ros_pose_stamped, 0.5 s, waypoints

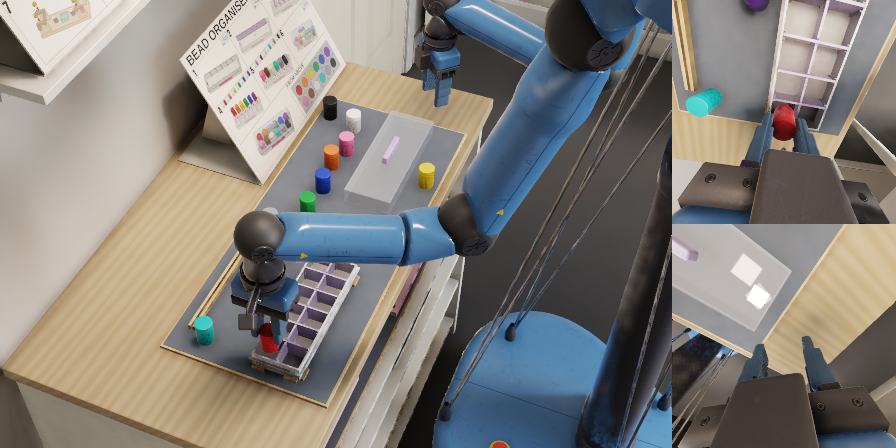R 404 -216 81, 0 0 -100, 70 -71 0, 46. L 449 469 85, 0 0 -100, -100 0 0, 29. Base. Camera -40 1305 1344, 28 -63 -72, -92 -40 -1
right_pose: {position: {x: 0.4038, y: -0.2157, z: 0.0810}, orientation: {x: 0.925, y: 0.381, z: -0.002, w: 0.000}}
right_gripper: {position: 0.0461}
left_pose: {position: {x: 0.4487, y: 0.4686, z: 0.0847}, orientation: {x: 0.708, y: -0.706, z: -0.001, w: 0.001}}
left_gripper: {position: 0.0290}
base: {forward: 0.0000, left: 0.0000, turn_left: 0.000}

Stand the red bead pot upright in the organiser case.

right_pose: {position: {x: 0.4038, y: -0.2158, z: 0.0811}, orientation: {x: 0.925, y: 0.381, z: -0.002, w: 0.000}}
left_pose: {position: {x: 0.4483, y: 0.4682, z: 0.0547}, orientation: {x: 0.708, y: -0.706, z: 0.000, w: 0.000}}
left_gripper: {position: 0.0000}
